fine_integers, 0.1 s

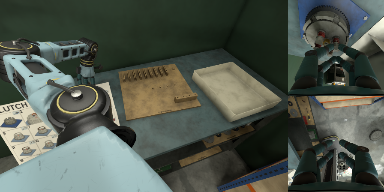R 434 -259 274, 0 0 -100, -30 -95 0, 15, tips 19 -16 131, 19 15 131, -19 16 131, -19 -16 131. L 92 675 120, -38 -8 -92, 22 -98 0, 6, tips 19 11 130, 19 -11 131, -19 -4 130, -19 6 130. Base. Head 58 49. Camera 92 68 640, 34 56 -75, 85 -52 0
43369,-25853,27379,31037,-4709,51,1474,1860,-1557,13064,1857,1538,13099,-1857,1576,13071,-1857,-1564,13070,9198,67511,11994,30196,3322,-6151,645,1860,1135,12992,1857,-1130,13050,-1857,-405,13001,-1857,554,13006,0,0,0,10204,8498

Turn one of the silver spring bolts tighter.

43374,-25851,27365,31044,-4709,49,1474,1861,-1559,13042,1857,1524,13093,-1857,1577,13073,-1857,-1533,13026,9225,67640,12004,30534,1630,-6227,0,1823,-954,11900,1857,2261,10755,-1857,2696,10701,-1857,-2627,10714,10,-19,0,10186,8496
